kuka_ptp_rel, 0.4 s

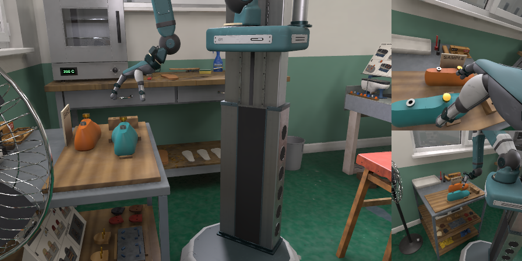R joints 49 48 142 -55 38, 349 -286 180, 43 7 -90, 20 -98 2, 96, tips 15 -12 123, 24 105 124, 6 106 125. Torso joints 832. Base. Camera 1130 513 369, -80 -53 -28, -55 84 -1

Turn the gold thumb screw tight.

PTP_REL {A1 0.45, A2 -0.98, A3 2.84, A4 -3.79, A5 7.07}
